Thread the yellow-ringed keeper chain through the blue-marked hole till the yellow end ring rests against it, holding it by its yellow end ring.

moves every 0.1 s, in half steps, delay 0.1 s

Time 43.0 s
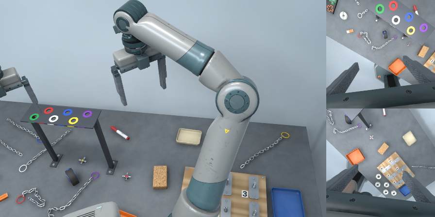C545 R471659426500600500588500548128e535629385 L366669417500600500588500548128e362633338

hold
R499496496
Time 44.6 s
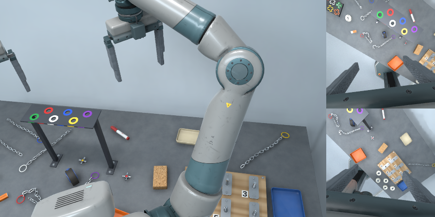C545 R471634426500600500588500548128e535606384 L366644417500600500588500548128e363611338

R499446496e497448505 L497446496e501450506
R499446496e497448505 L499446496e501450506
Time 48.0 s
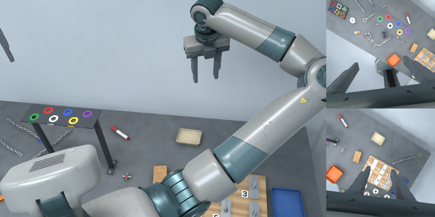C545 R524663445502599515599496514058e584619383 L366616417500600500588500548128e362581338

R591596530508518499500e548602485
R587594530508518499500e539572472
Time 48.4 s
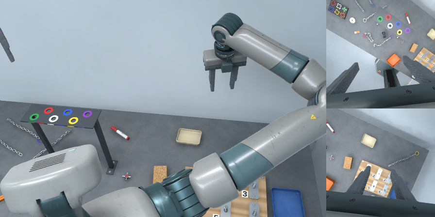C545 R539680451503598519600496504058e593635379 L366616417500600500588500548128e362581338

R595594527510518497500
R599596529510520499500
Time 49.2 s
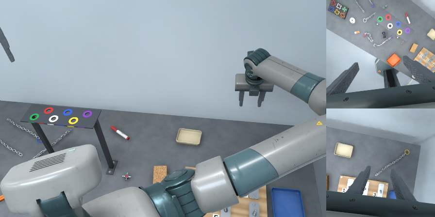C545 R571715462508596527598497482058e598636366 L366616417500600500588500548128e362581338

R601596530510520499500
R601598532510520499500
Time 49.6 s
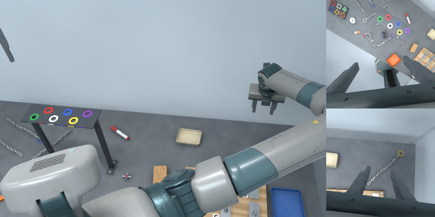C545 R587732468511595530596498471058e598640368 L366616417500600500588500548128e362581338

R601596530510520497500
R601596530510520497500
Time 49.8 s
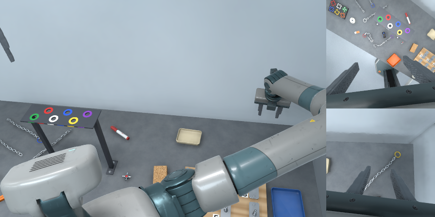C545 R595741471513594532594499467058e598643371 L366616417500600500588500548128e362581338

R601596530510520497500
R599598533508516499500
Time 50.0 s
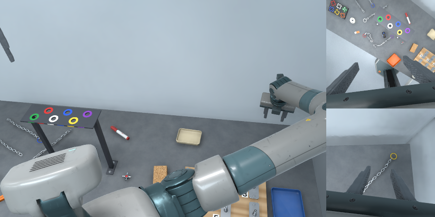C545 R603749474515593533592499461058e598646374 L366616417500600500588500548128e362580338

R597600533
R592604534
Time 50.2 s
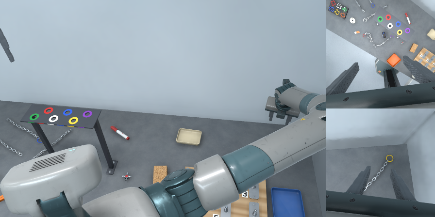C545 R611758477516593534591500457058e597651379 L366616417500600500588500548128e362580338

R586606536
R572604536
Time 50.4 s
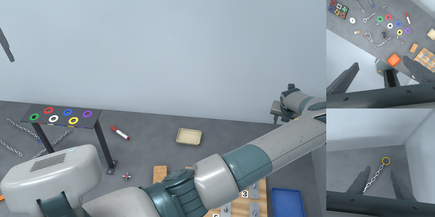C545 R618768480516593534590501457058e596657384 L366616417500600500588500548128e362580338

R558596536
R542580528
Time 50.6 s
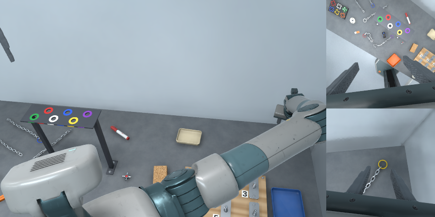C545 R624777483516593534590501457058e593665390 L366616417500600500588500548128e361580337

R529562522
R518536514
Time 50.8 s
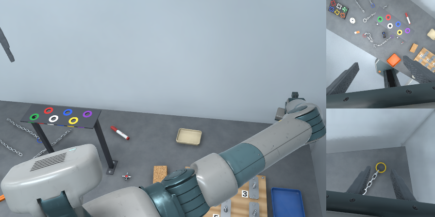C545 R627784486516592535590501457058e590672396 L366616417500600500588500548128e361580337

R511516505
hold
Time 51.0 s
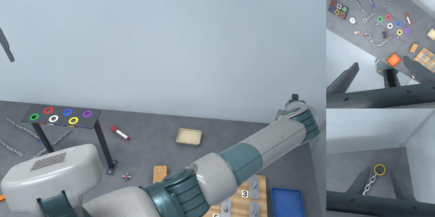C545 R628788488516592535590500457058e587677399 L366616417500600500588500548128e361580337

hold
R500496498
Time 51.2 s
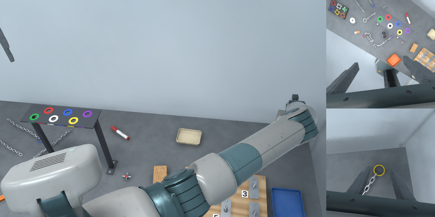C545 R629788488517592535590500456058e587678400 L366616417500600500588500548128e361580337

hold
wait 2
R497494496
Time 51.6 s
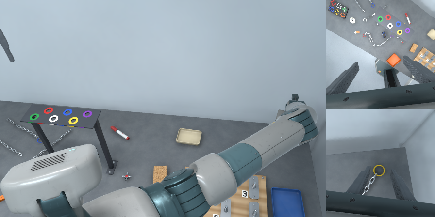C545 R629788488517592535590500456058e587678400 L366616417500600500588500548128e361580337

R497492494
hold
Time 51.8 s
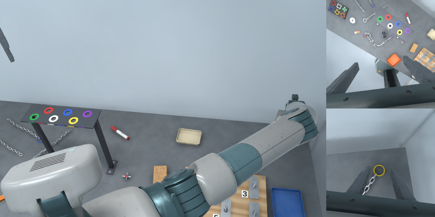C545 R629788488517592535590500456058e587678400 L366616417500600500588500548128e361580337

R497494496
hold
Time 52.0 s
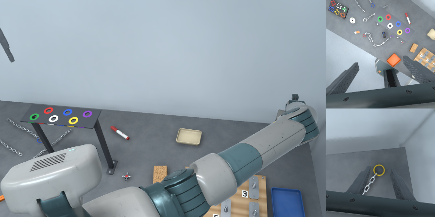C545 R629788487517592535590500456058e587677399 L366616417500600500588500548128e361580337

hold
R498510502
R501524506
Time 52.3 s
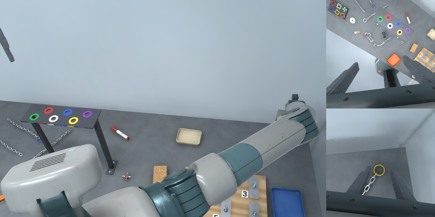C545 R629788488517592535590500456058e587677399 L366616417500600500588500548128e361580337

R501540510
R504548512
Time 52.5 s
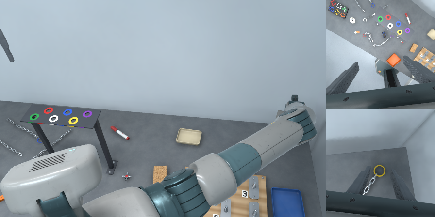C545 R629790488517592535590500456058e586679400 L366616417500600500588500548128e361580337

R502540512
R501528508
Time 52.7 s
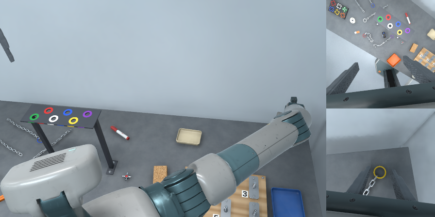C545 R629795490517592535590500456058e584684403 L366616417500600500588500548128e361580337

R501512504
hold
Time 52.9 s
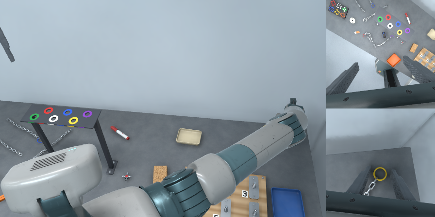C545 R629797491517592535590500456058e582688404 L366616417500600500588500548128e361580337

R500498498
hold
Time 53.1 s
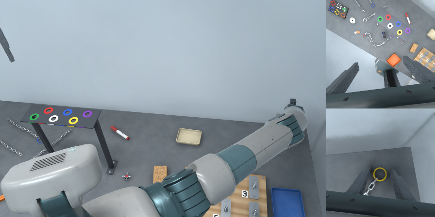C545 R629798491517592535590500456058e581689405 L366616417500600500588500548128e361580337

R498498498500500500460
R498498498500500500460
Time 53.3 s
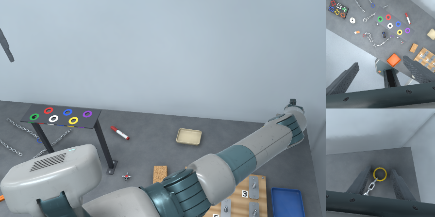C545 R629798491517592535590500456055e581689405 L366616417500600500588500548128e361580337

R497496496500500500460
hold
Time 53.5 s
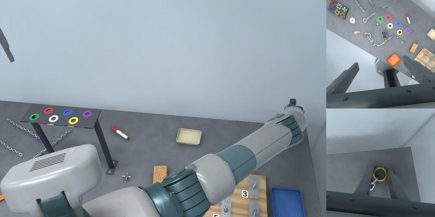C545 R629798491517592535590500456038e581690405 L366616417500600500588500548128e361580337

hold
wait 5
R493486491
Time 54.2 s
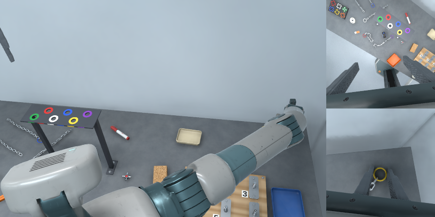C545 R629798491517592535590500456038e581689405 L366616417500600500588500548128e361580337

R484474486
R473452478
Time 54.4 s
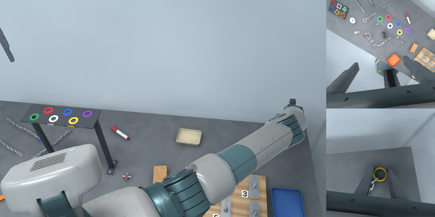C545 R629797490517592535590500456038e581689405 L366616417500600500588500548128e361580337

R462432471
R450412463
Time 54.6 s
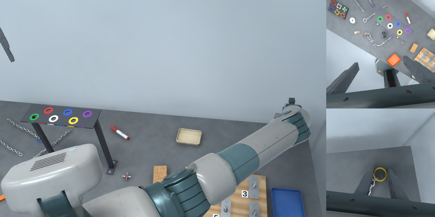C545 R627793489518592535590499456038e584684403 L366616417500600500588500548128e361580337

R439398456
R435390455
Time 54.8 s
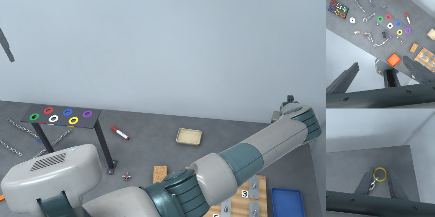C545 R623786486518592535590499456038e588675398 L366616417500600500588500548128e361580337

R433388455500496500500e540422424
R433388455500492500500
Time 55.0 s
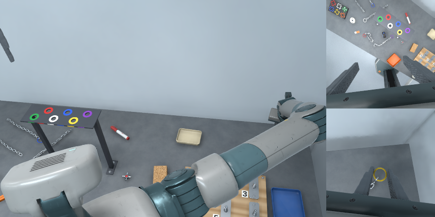C545 R617777482518592535590499456038e592667392 L366616417500600500588500548128e361580337

R431388455498486500500
R431388455498484502500
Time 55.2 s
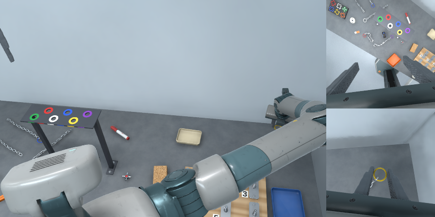C545 R611768479517592536591499458038e596660385 L366616417500600500588500548128e362581338

R431388455498482502500
R429388453498482502500
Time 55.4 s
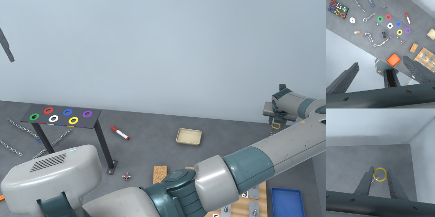C545 R606759475515592536593499463038e598655379 L366616417500600500588500548128e362581338

R427390454498482500500
R425390454498482500500e510458438
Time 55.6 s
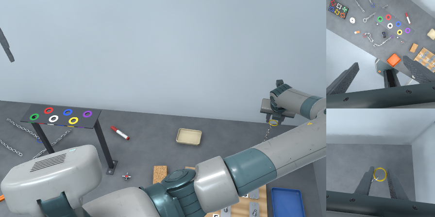C545 R600750472513592537595499468038e599649373 L366616417500600500588500548128e362581338

R421390455498480500500
R417392457498480502500
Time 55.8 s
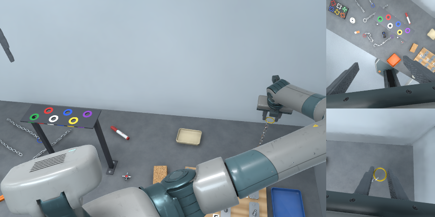C545 R594741468512592537596499472038e600645367 L366616417500600500588500548128e362581338

R412396464496482503500
R407400473496482503500
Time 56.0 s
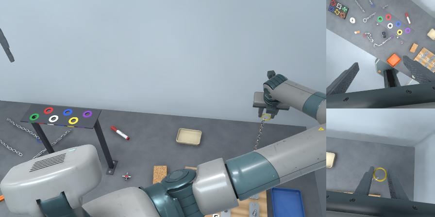C545 R587732464510592538598499478038e600642362 L366616417500600500588500548128e362581338

R402406481498482500500
R395412488498480500500
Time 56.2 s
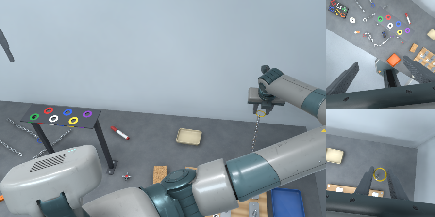C545 R579724462508592537598499483038e600639359 L366616417500600500588500548128e362581338

R390418493498480500500
R385422498498480502500
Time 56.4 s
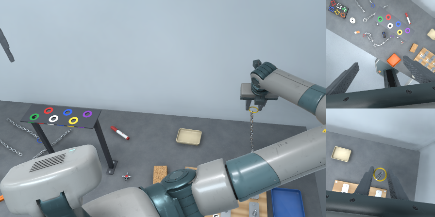C545 R571717462506592538599498488038e600638359 L366616417500600500588500548128e362581338

R381426500498482502500e495524551
R379426503498482502500e491530566
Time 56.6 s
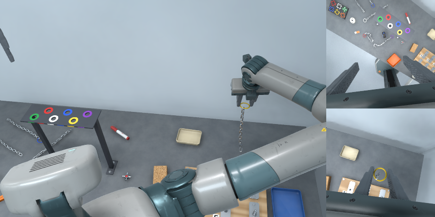C545 R561710462504593537600498494038e599638362 L366616417500600500588500548128e362581338

R377426503498482500500e489540578
R379428503498482500500
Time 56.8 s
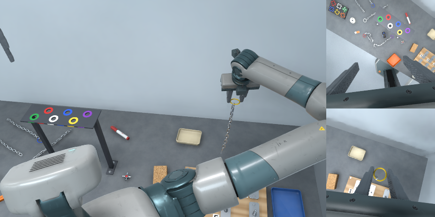C545 R551704463502593537600499499038e599640366 L366616417500600500588500548128e362580338

R381430502500482500500
R391434503500484502500
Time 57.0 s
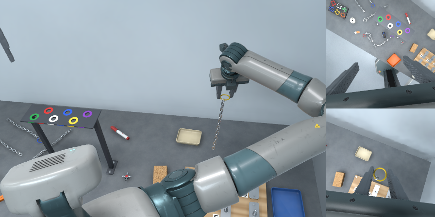C545 R540698463500593536600498504038e598643373 L366616417500600500588500548128e362581338

R404438503500484502500
R418446503498486500500
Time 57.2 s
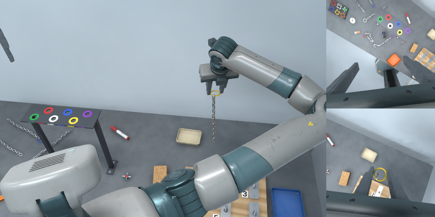C545 R531693464498593537600499509038e595649382 L366616417500600500588500548128e362581338

R430454502498488500500e432622633
R437462501498492500500e424602620
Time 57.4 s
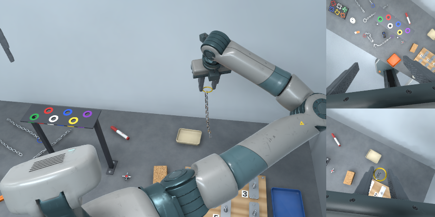C545 R524688464496593536599499514038e592657392 L366616417500600500588500548128e362580338

R441464500500492500500e427568599
R441462500500492498500e436528580
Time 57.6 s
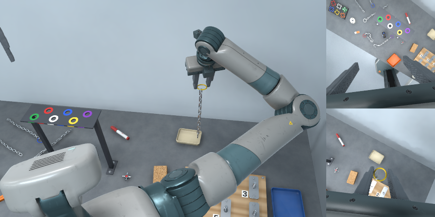C545 R519685465495593535599500516038e586667402 L366616417500600500588500548128e362580337

R441462498500492498500e448496562 Le503508510
R439460498500492500500e458474546 Le505504509
